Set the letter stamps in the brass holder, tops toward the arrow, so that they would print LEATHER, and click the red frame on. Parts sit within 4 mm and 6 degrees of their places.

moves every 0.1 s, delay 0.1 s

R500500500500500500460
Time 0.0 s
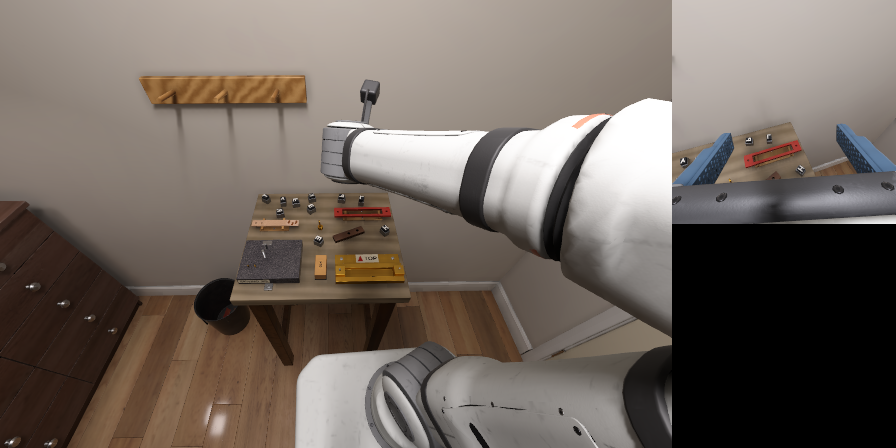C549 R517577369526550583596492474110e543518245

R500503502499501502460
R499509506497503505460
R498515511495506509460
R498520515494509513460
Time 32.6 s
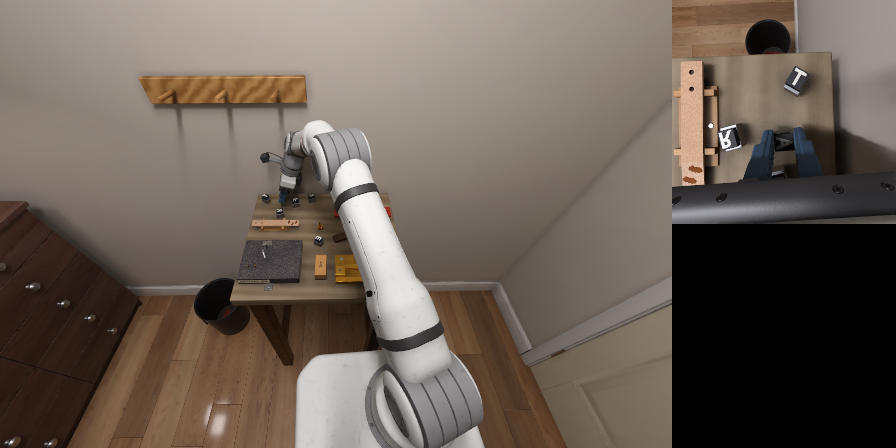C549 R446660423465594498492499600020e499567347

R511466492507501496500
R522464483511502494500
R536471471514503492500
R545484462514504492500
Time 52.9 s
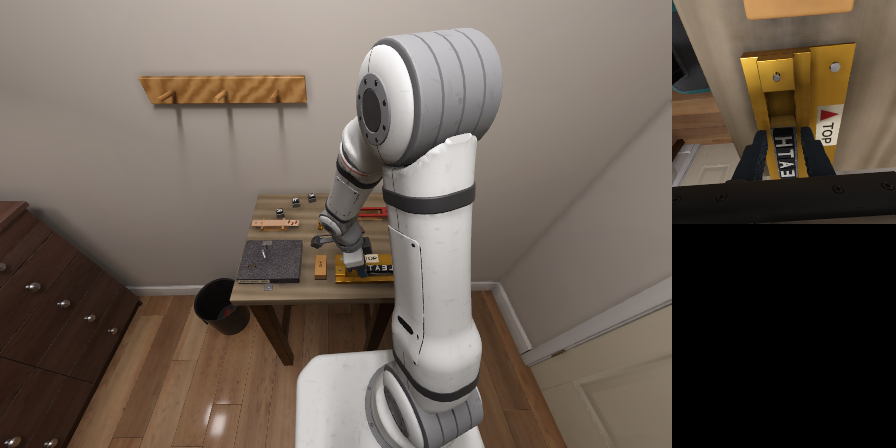C549 R516661347531595501498500600035e515525306

R499494500
R498482501501499500500
R489476510503491501500
R474477523505480503500
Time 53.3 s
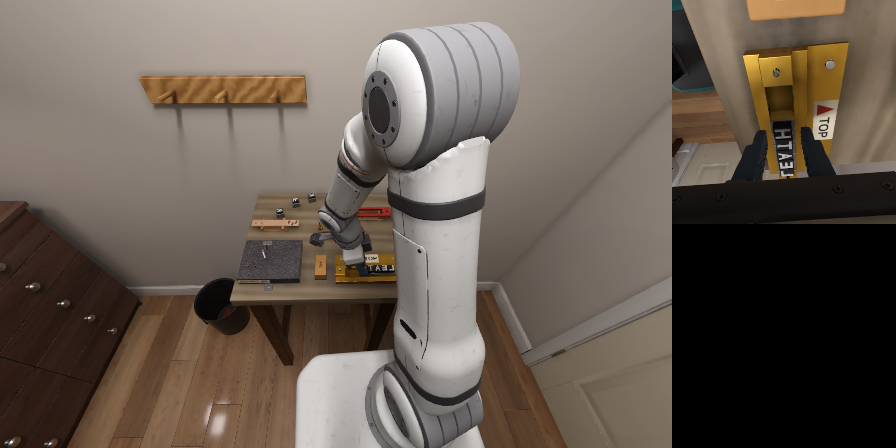C548 R513654351530595507488497599035e516522301

R460484535505472504500
R453492541505467503500
R453498540503465501500
R456502535498465498500
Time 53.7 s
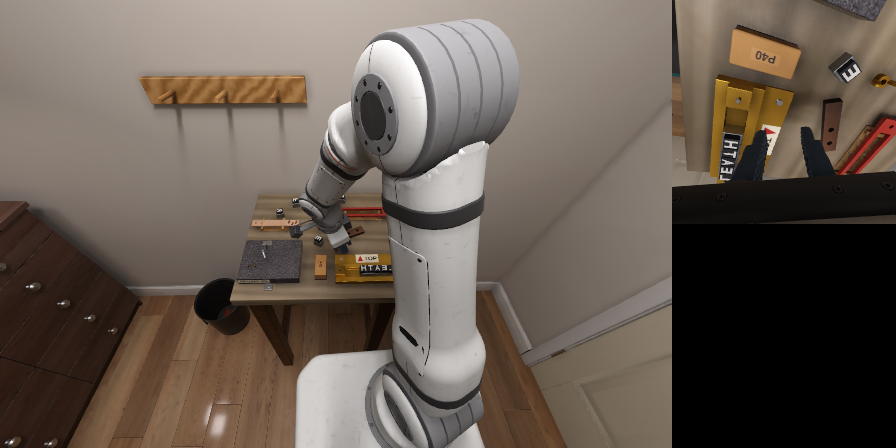C549 R494651367520595523443492582035e512524301

R463505529496466495500
R471509524497467495500
R480511517499473496500
R489512509500483498500
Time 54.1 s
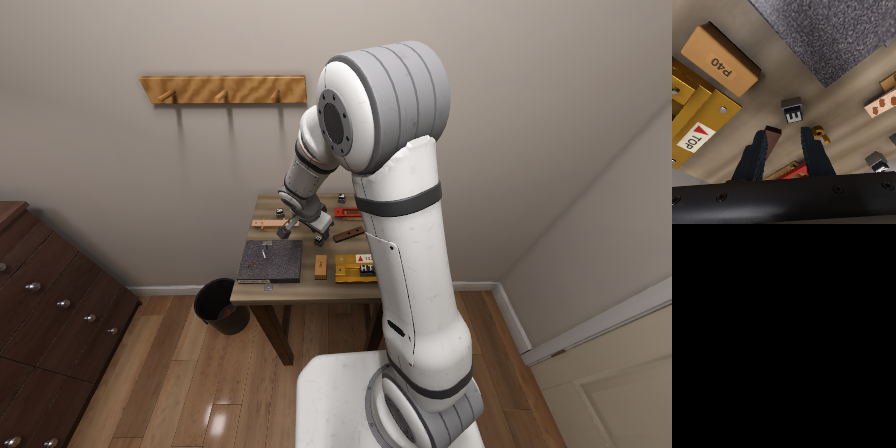C549 R482655376516595527414500551035e505529309

R495510503500491499500
hold
hold
hold
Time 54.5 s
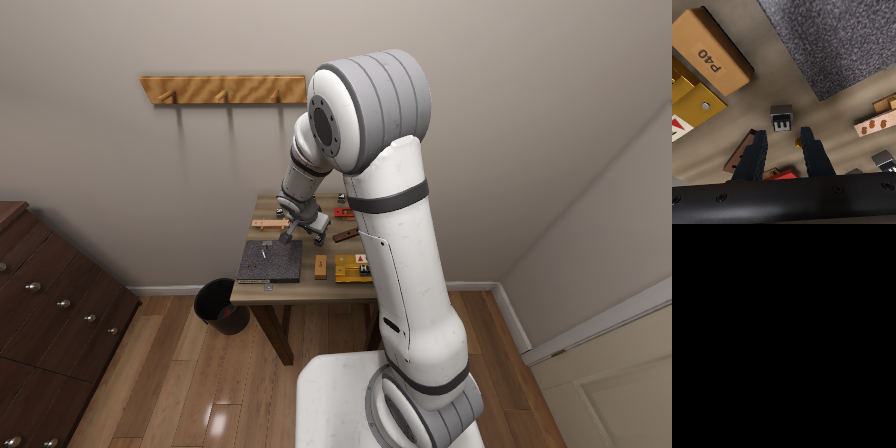C549 R482656376515595528411500546035e504530310

hold
R501505500
R502511500501501500500
R502513500
R500511500500501500500
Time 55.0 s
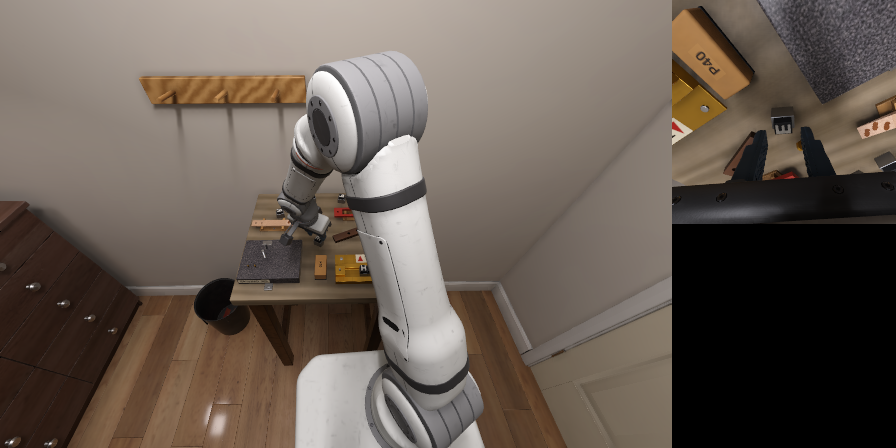C549 R482660376515595528412500547035e503531312

R500508500
R500505500
hold
hold
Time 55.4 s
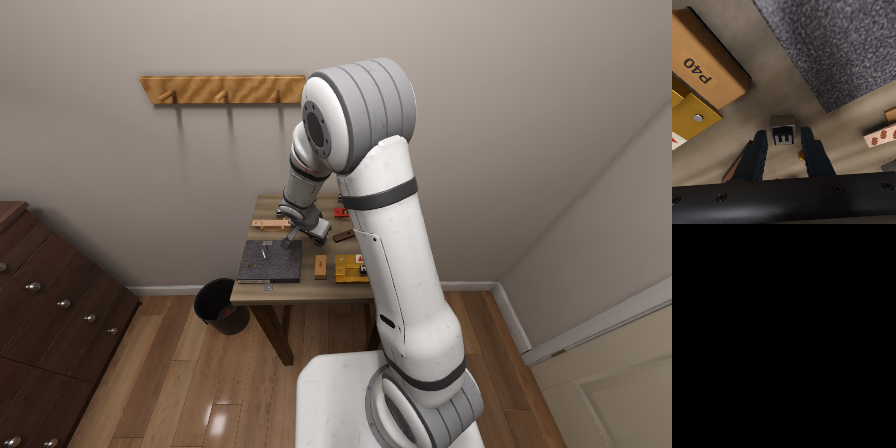C549 R482663376515595528412500548035e502533314

R500500500
hold
R500500500500500500465
hold
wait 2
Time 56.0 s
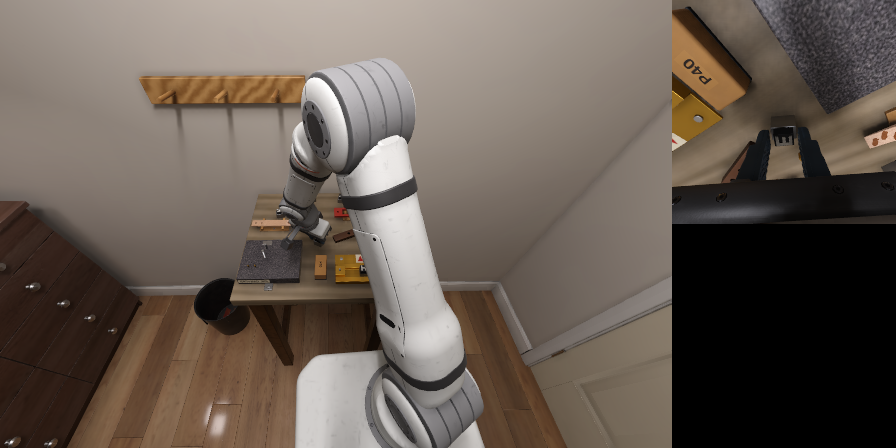C549 R482663376515595528412500548021e502533314

hold
hold
R500498500
R501488499500501501500
R502475498500504501500
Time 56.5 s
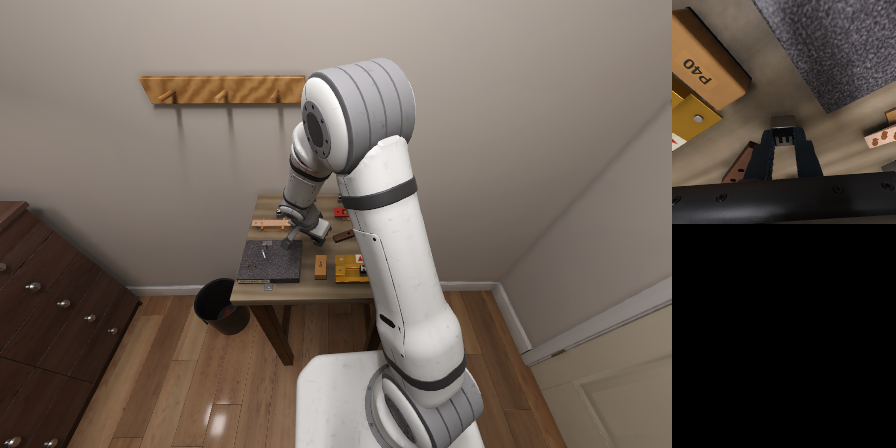C549 R482661376515595528412500548020e503532313

R510465490501513503500
R520463480502522505500
R533472467503529505500
R541485459502533504500
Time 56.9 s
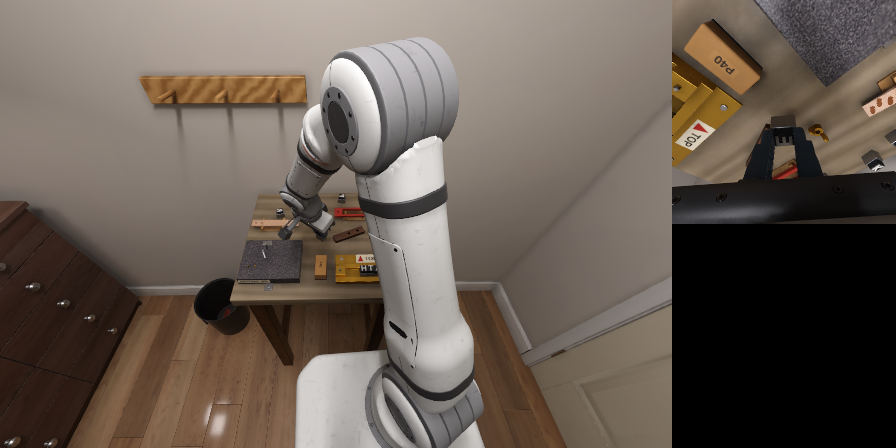C549 R490647368517595526430493571020e512523300

R541496458499534501500
R538502462496535499500
R531508468495535497500
R524512474495533496500
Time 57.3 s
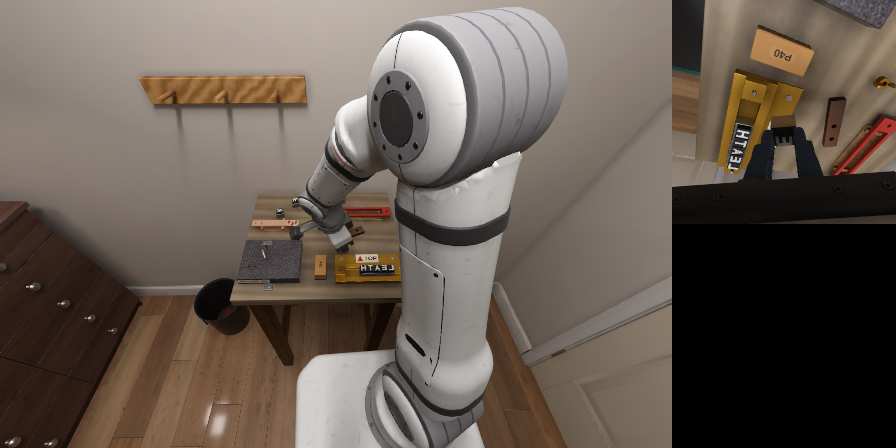C549 R505647353525596514468495595020e517520294

R514513484496523496500
R506513493498513498500
R502508498
hold
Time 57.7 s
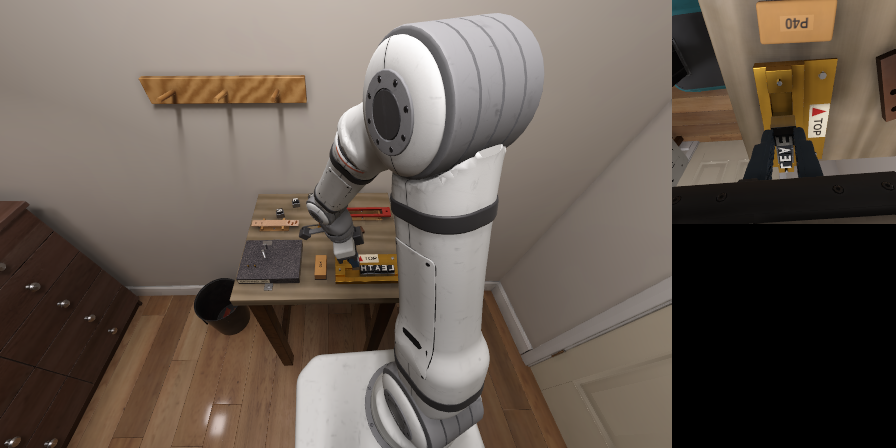C549 R510653347531595501498500600020e516522299

R500499500500500500500
hold
R500500500
R500505500
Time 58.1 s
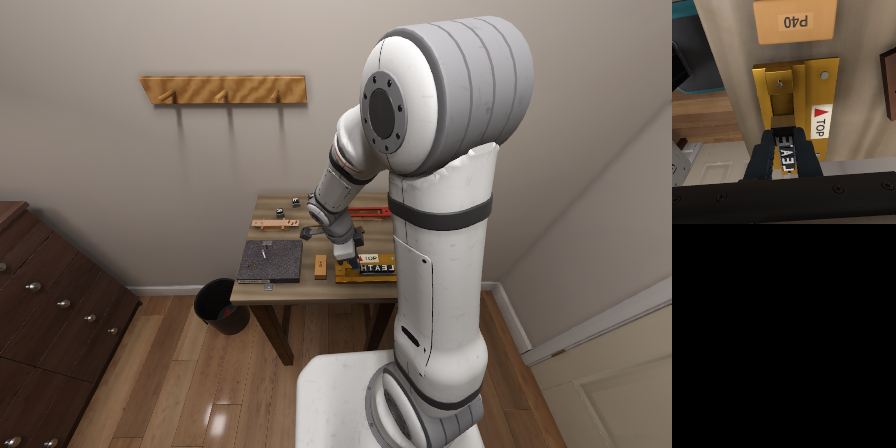C549 R510653347531595501498500600020e516522299

R500510500
R499513500
R500512500
R501510500
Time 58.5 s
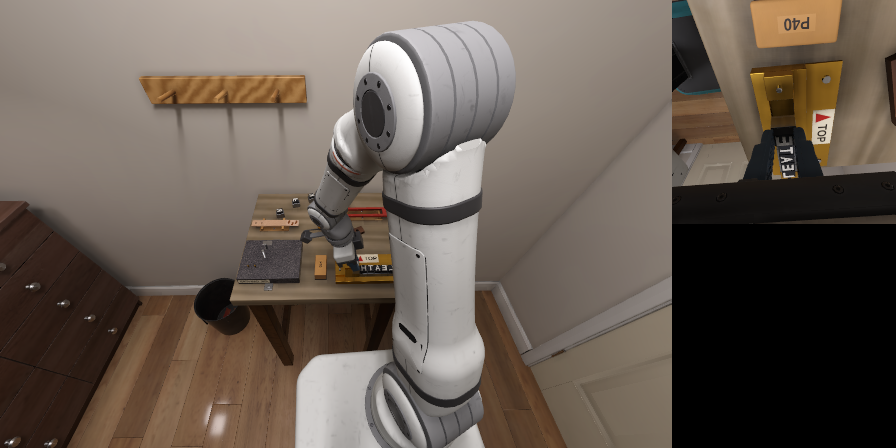C549 R510657347531595501498500600020e514524303

R502508500
R502505500
R502503500
R501503500
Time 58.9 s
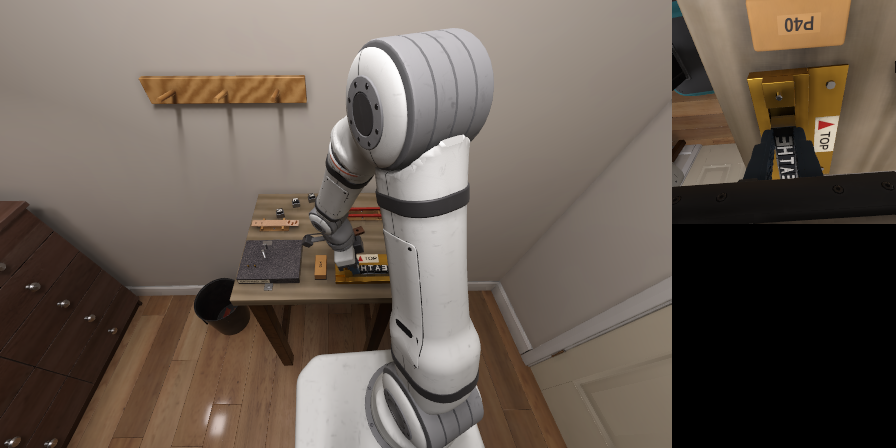C549 R511660347531595501498500600020e513525305

R501503500
R501502500
hold
hold
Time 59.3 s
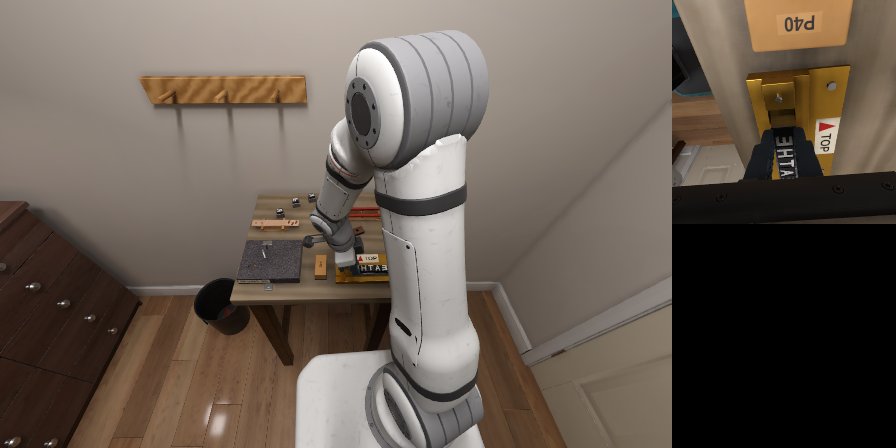C549 R511661348531595501498500600020e513525306

R501501500500500500515
hold
hold
hold
hold
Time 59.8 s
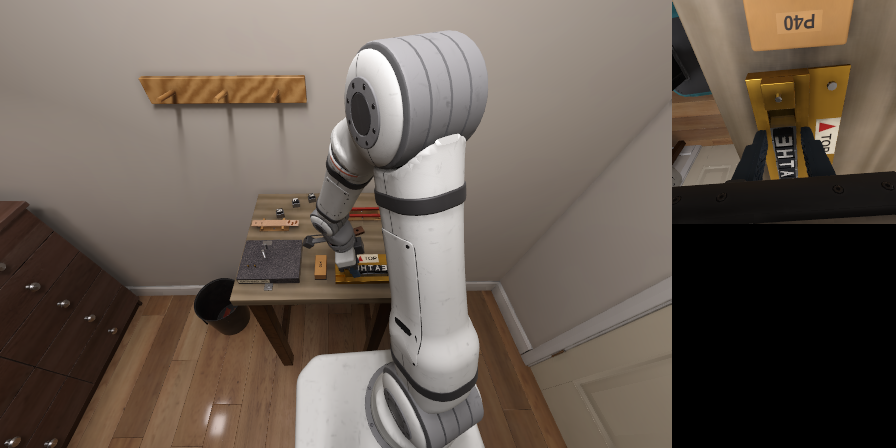C549 R511661347531595501498500600035e513525306

hold
R499493500
R498482501501499500500
R489476511503494502500
R475478526506485505500
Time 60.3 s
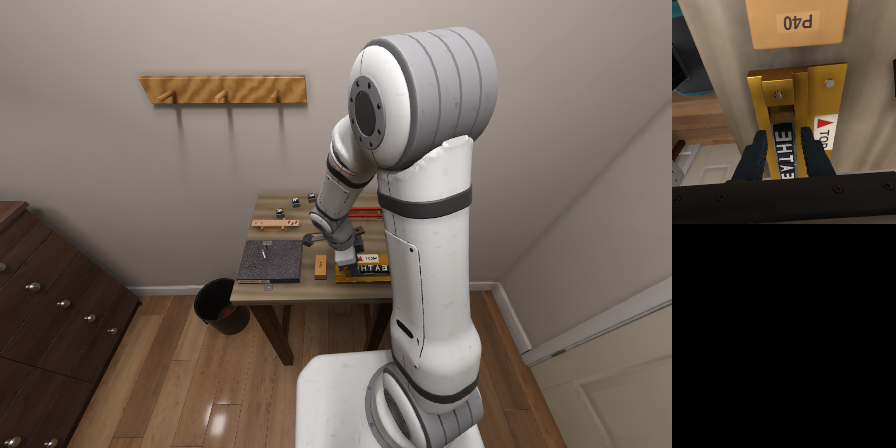C549 R511656348531595502496499600035e515523301

R462485539508476506500
R453492547510468507500
R449497549510463506500
R449499549508462503500
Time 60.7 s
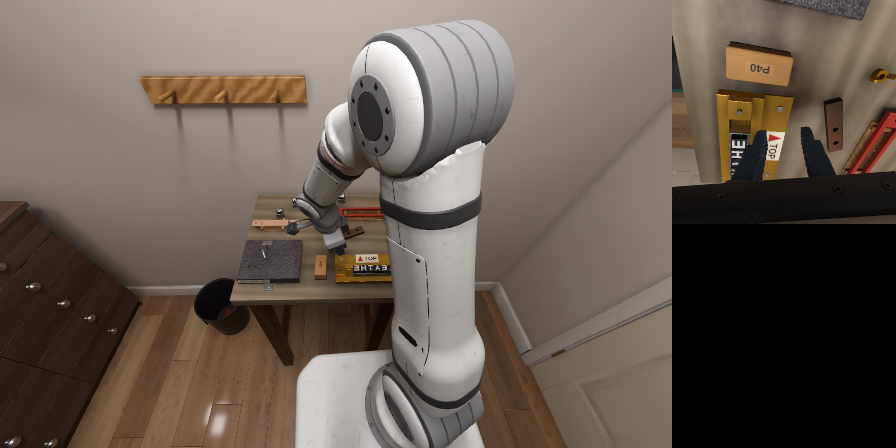C549 R494651365517596524459485590035e512524302

R449500549505462500500
R449500548504462498500
R450501546502463497500
R451501544499464498500
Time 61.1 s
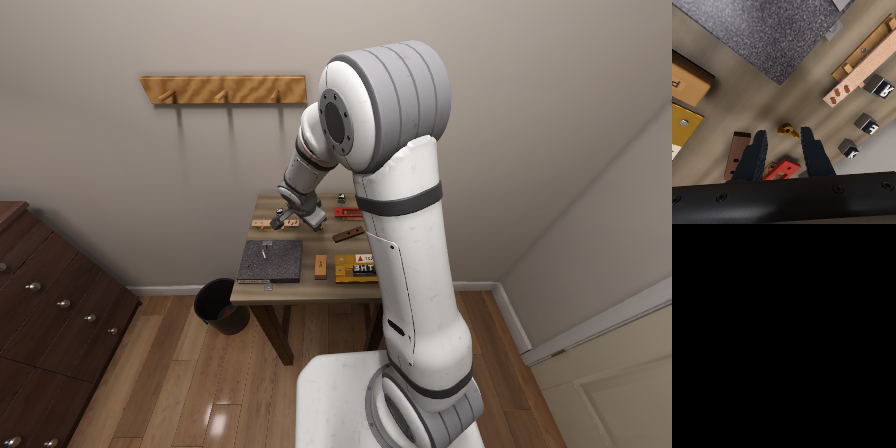C549 R472650385501594535418481554035e504531312

R455502541498465497500
R460503538499464493500
R465505532501466490500
R472508526504470490500
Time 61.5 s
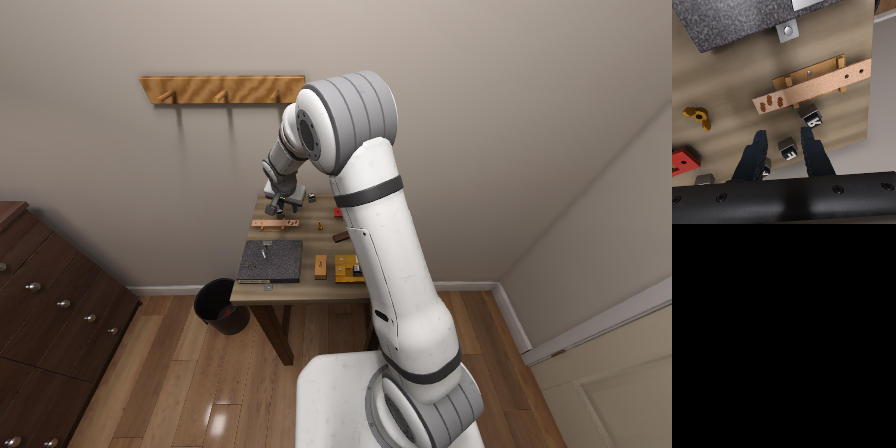C549 R451651404492595531400491499035e496541323

R481511519505477492500
R490512511504486496500
R495510505502493499500
R499505501
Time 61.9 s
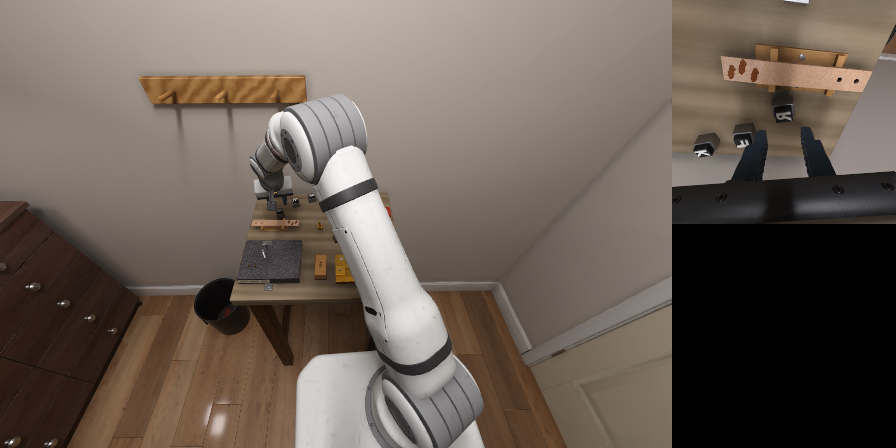C549 R446656410491594533403500475035e492547328

hold
hold
hold
R501505499
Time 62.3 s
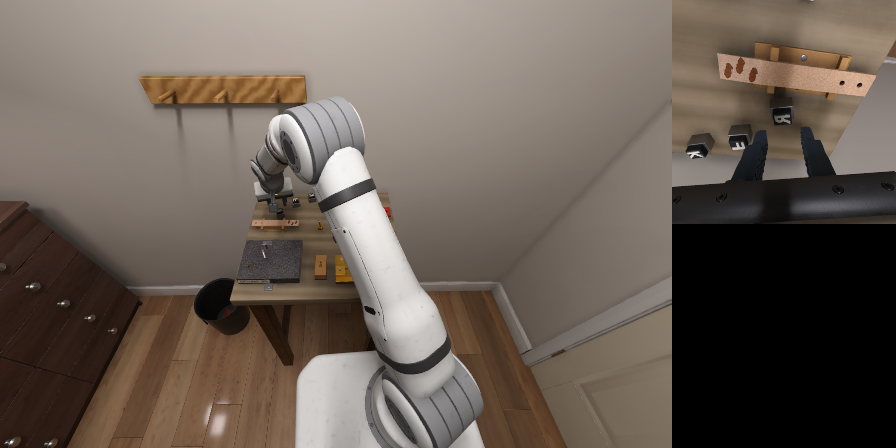C549 R446656410491594534403500475035e492547328

R501510499500499500500
R501512499
R500511499
R500507499
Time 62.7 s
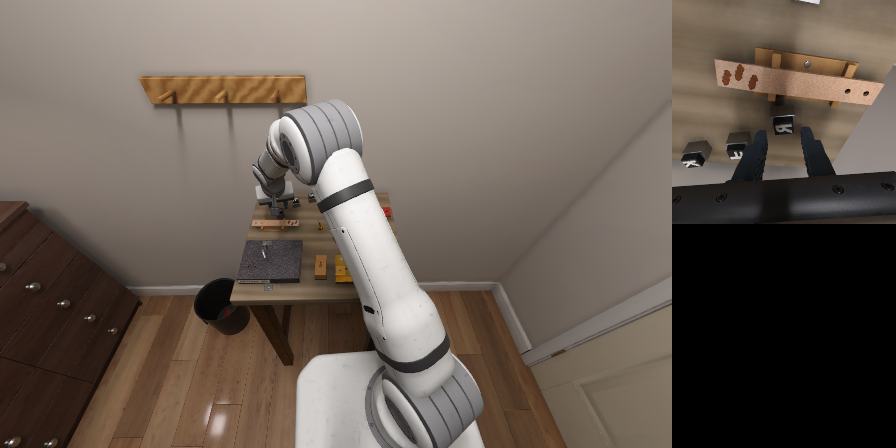C549 R446661409491594533403500474035e491549329

R500504500
R500502500
hold
hold
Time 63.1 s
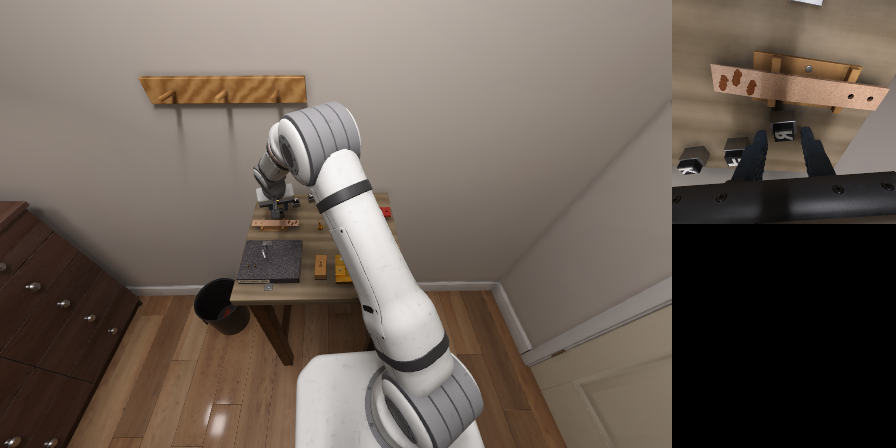C549 R446662409491594534403500474035e491550330

hold
R500500500500500500465
hold
hold
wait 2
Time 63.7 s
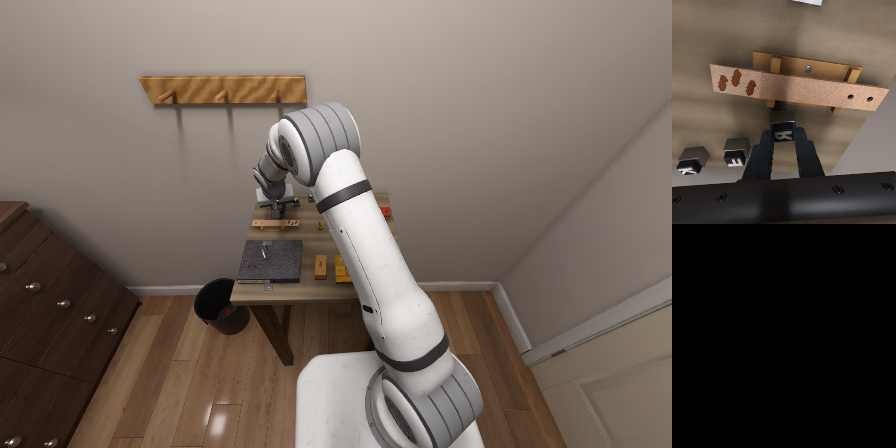C549 R446662409491594533403500474020e491550330

hold
R500494500
R500483500500499500500
R504472495500496500500
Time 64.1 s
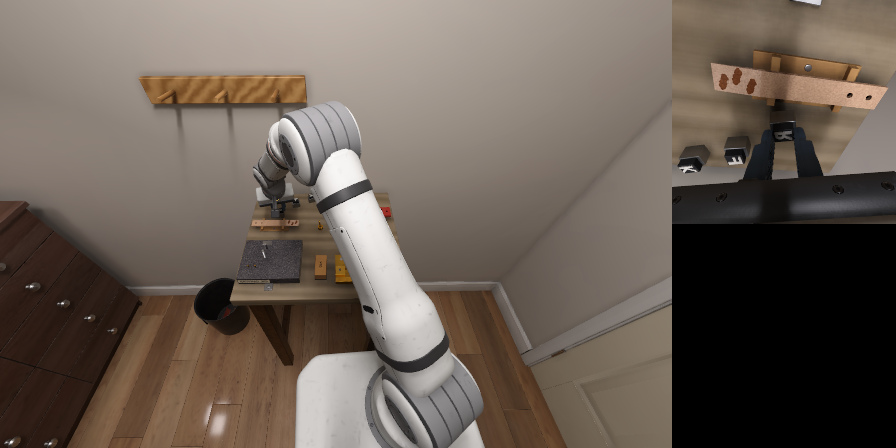C549 R446659409491594533404500474020e492548328

R511465488499492501500
R521467477499487501500
R533476467501482499500
R540487460502478497500
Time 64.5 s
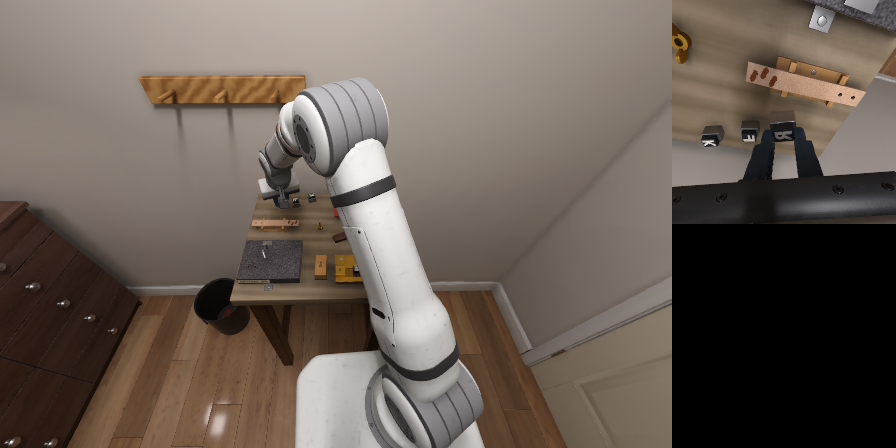C549 R454647400484594531410500456020e501536319

R542495457501477497500
R542499456500476498500
R543500455499476498500
R543499455498475498500
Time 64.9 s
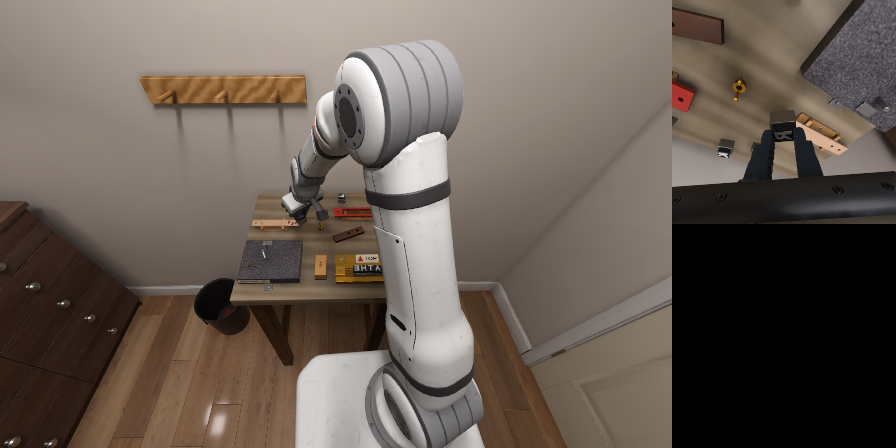C549 R475646379476594525434503425020e513526307

R543499455498475498500
R542500456499475499500
R541500457500475500500
R538502460500475500500
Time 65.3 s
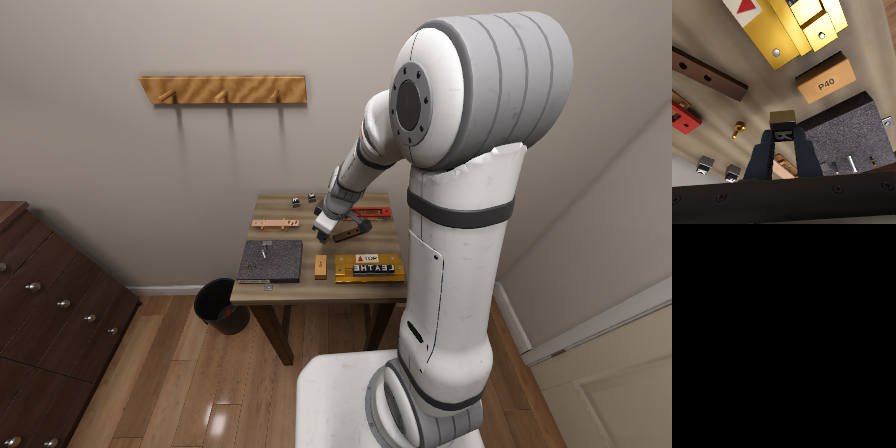C549 R493646360470594514465503406020e524520296

R533504464499475500500
R527507470498476501500
R521510477497479501500
R515512484498485501500
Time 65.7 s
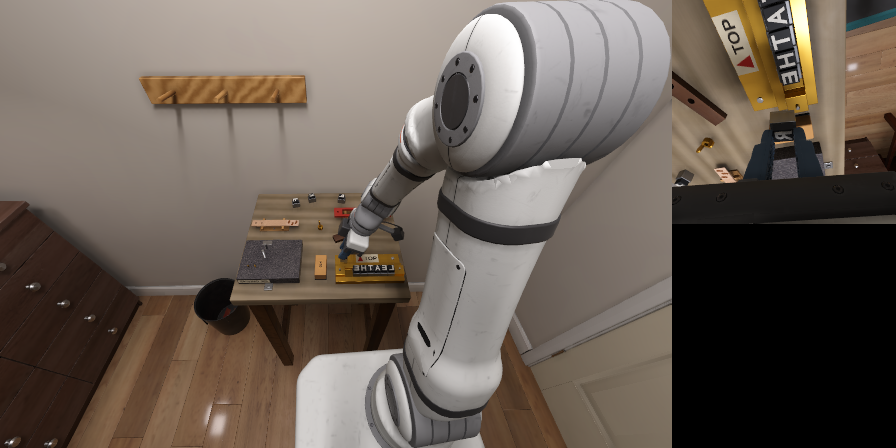C549 R503649349466594503494501400020e529519294

R508512492499492501500
R503509497500496500500
R501504500
R500501500
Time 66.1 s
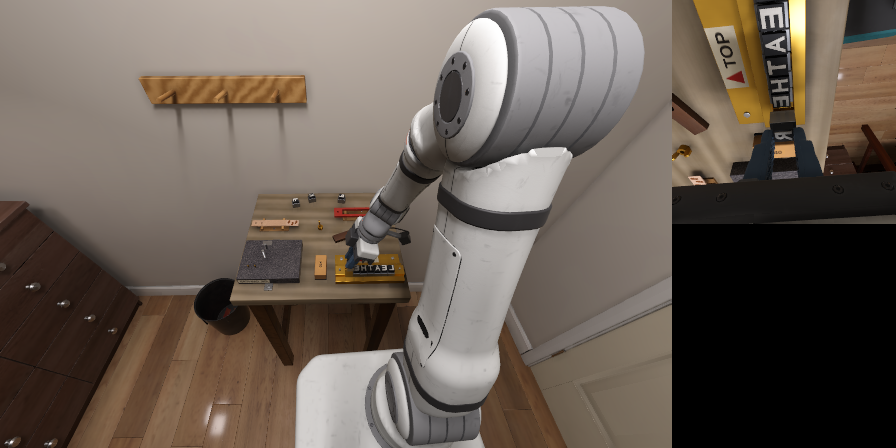C549 R505652347466594500502500400020e529520297

hold
hold
R499501500
R498502500
R499505499
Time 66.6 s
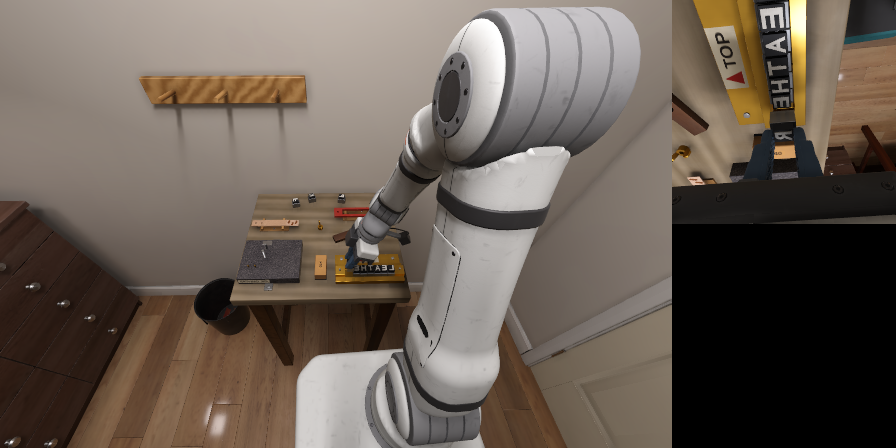C549 R504653347466594500502501400020e529520298

R500509499
R501511500
R500512501
R500510500
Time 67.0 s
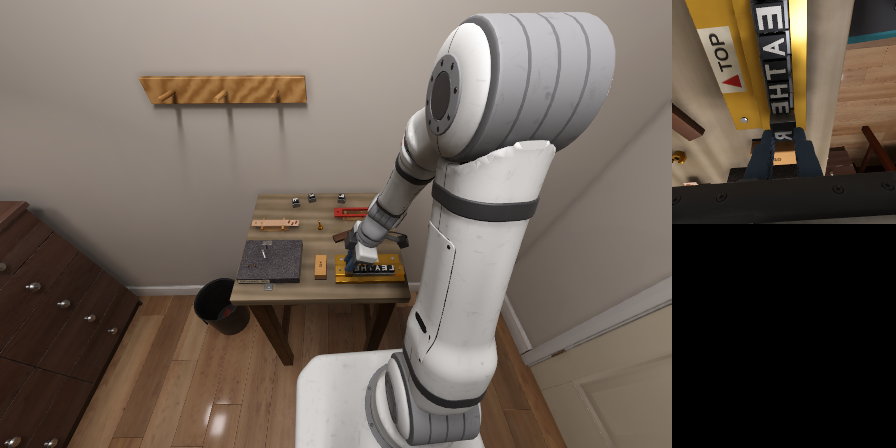C549 R504657347466594500502500400020e529522303

R500508500
R500505500
R500504500
R500503500
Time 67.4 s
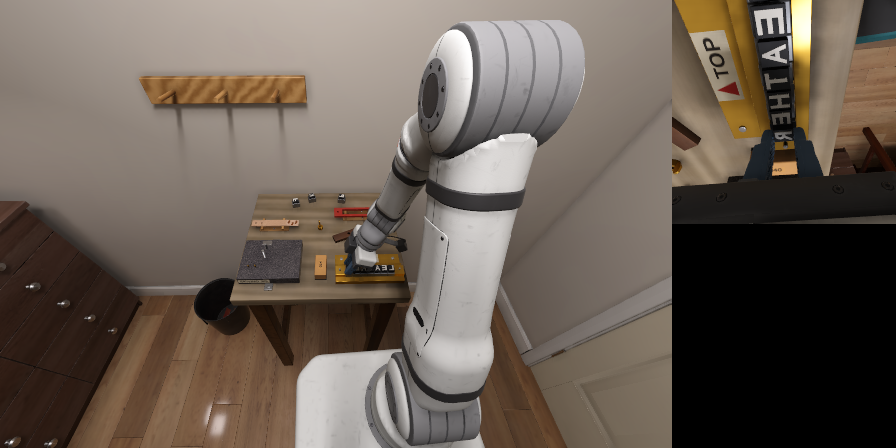C549 R504660347466594500502500400020e528523306

R500502499
R500501499
hold
hold
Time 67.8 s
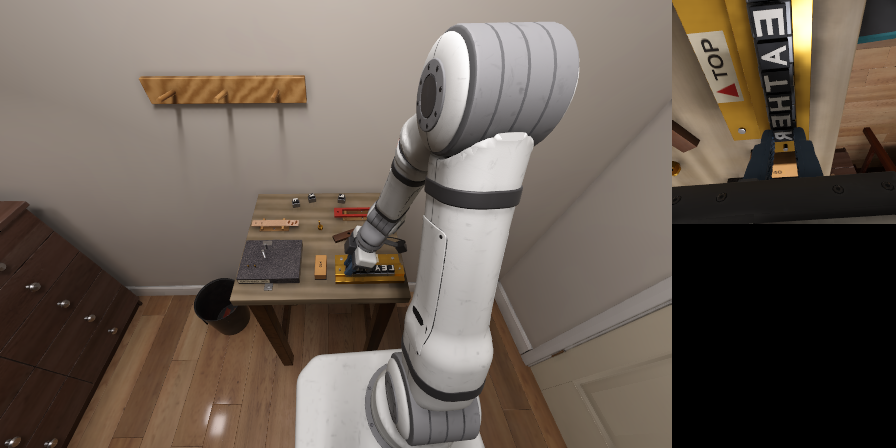C549 R504661347465594500502501400020e528524306

R500502500499500500536
hold
R500502500500500500500
hold
hold
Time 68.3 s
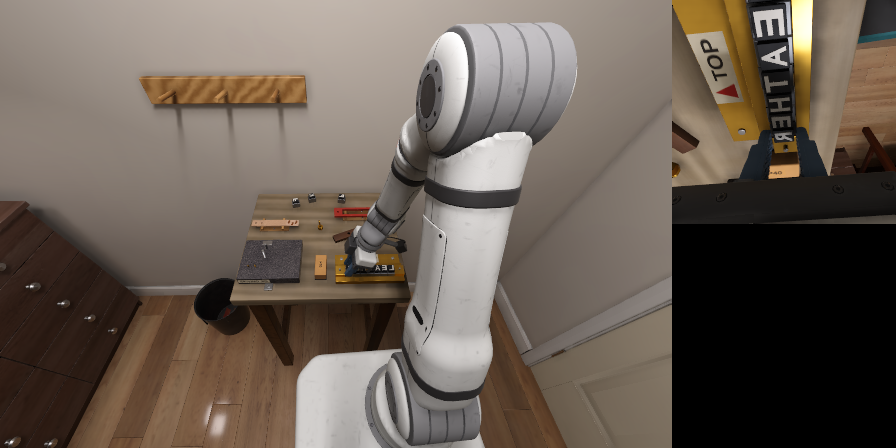C549 R504661347465594499502500400034e528524307

hold
hold
hold
R500494500
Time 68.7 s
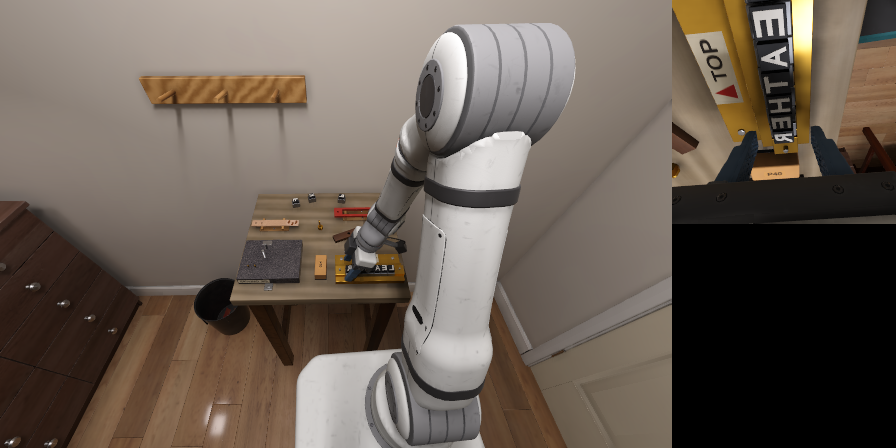C549 R504661347465594499502500400056e528524307

R501483501
R503477510501500499500
R507477526504500497500
R510483543506501496500
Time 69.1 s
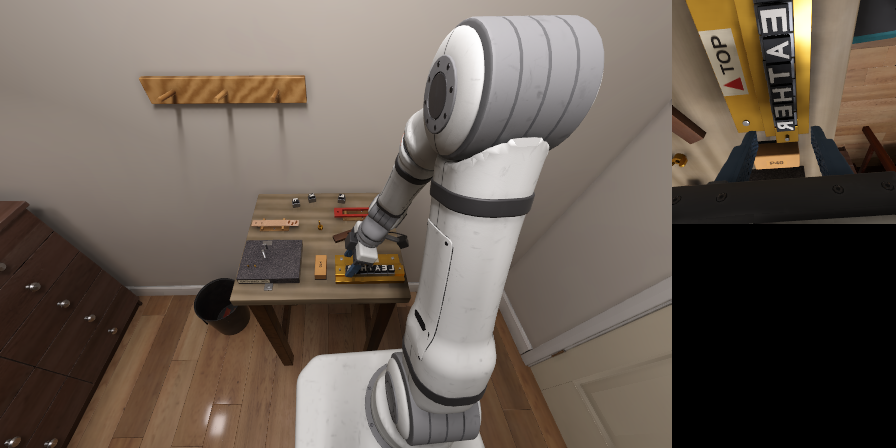C548 R505654351466594501502502400056e529521301

R513491555509502495500
R515497560511502494500
R516499563513502493500
R516500561511502492500
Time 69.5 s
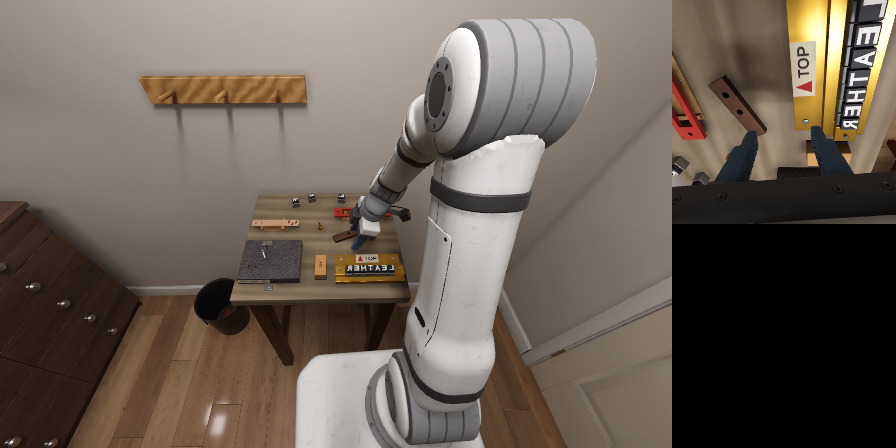C549 R511651374474595514500515401056e530524308

R516501558505502491500
R514502552498501491500
R513504544492500490500
R512506535488500490500
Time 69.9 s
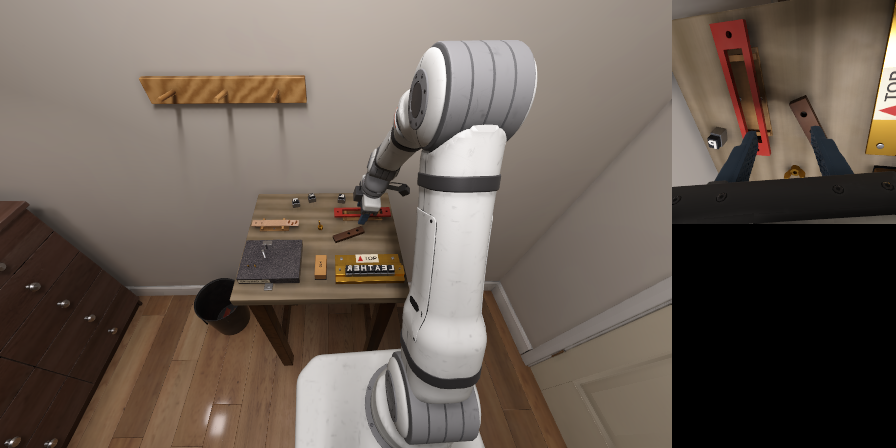C549 R518651399488598516502516401056e529532322

R510508527487500490500
R507510518489500493500
R504511509494501496500
R501509503
